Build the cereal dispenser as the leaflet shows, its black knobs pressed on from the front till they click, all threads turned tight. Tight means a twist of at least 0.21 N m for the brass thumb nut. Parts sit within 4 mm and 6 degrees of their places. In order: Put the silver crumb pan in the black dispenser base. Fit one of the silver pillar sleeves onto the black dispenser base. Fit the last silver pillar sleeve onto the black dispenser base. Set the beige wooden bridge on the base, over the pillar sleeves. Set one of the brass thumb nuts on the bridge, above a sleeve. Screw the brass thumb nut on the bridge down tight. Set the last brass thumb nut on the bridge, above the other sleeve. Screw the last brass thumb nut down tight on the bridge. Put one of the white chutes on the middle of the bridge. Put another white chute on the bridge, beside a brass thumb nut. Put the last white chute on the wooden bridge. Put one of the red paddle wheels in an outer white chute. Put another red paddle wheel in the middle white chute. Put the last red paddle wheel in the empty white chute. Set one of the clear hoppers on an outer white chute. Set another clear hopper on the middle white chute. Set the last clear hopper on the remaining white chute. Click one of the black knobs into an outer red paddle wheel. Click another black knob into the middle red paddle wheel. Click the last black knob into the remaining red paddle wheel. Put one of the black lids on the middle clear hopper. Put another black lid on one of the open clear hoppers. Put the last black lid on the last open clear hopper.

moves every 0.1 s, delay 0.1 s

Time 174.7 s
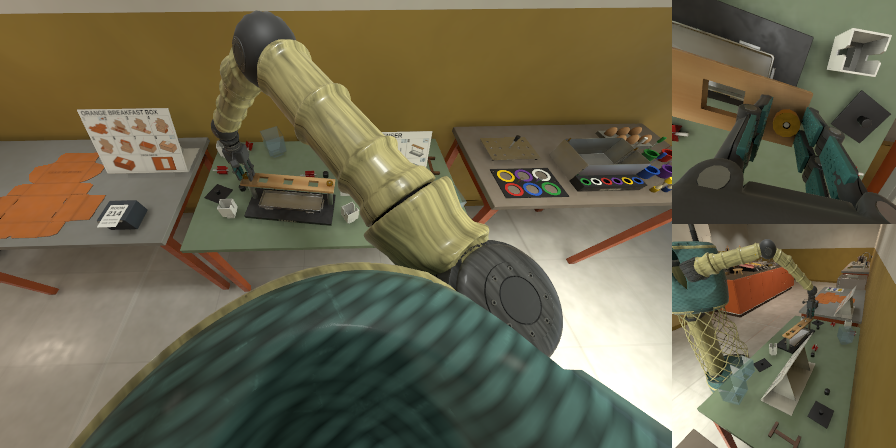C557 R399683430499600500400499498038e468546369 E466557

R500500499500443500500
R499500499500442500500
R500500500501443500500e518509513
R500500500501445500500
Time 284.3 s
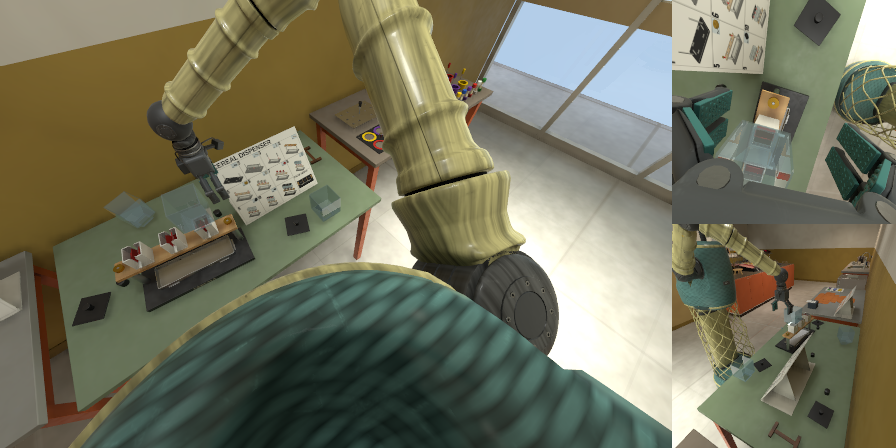C557 R405638372499600501553502415112e503512374 E466557

R556517522e544503513
R555518523500498499500e543505512
R555519523500498499500e543505510
R555520522500498499500e543507509
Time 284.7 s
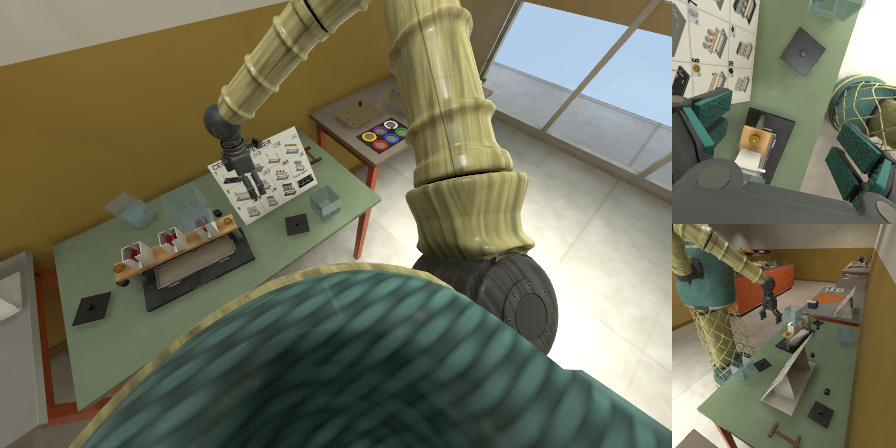C557 R430646382499600501556502417112e522513380 E466557

R555520522e544509508
R553521522500499500500e543511507
R553522522500498500500e542512506
R552524521500498499500e540513505
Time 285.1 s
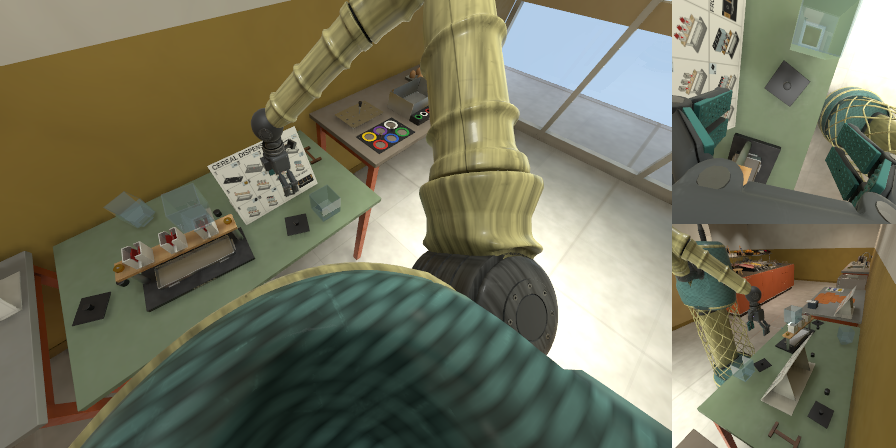C557 R454655392499600501558502418112e542517383 E466557

R551526520e537514503
R549529520500499499500e534517503
R544531518e529519504
R533532514501499500500e518520505
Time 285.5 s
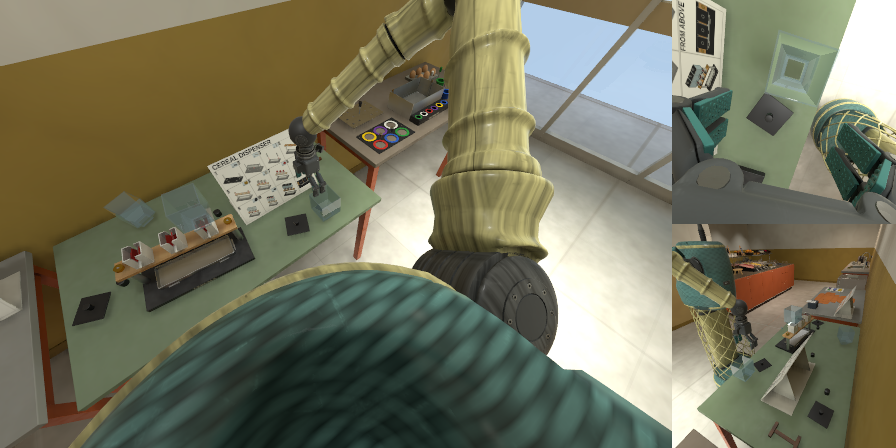C557 R476667401499600501560501420112e560524385 E466557

R521529509
R509517503
hold
R499499499
